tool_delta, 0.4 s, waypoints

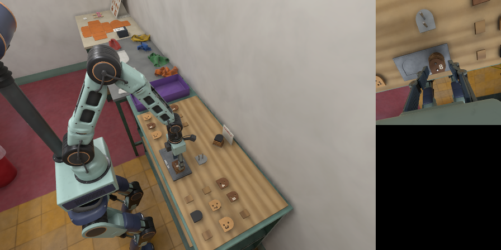R -80 890 579, -1 100 0, 44 0 -90, 61. Base. Camera 995, -2 73 68, 100 3 0

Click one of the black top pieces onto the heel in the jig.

R486642507500500500500 B500500500
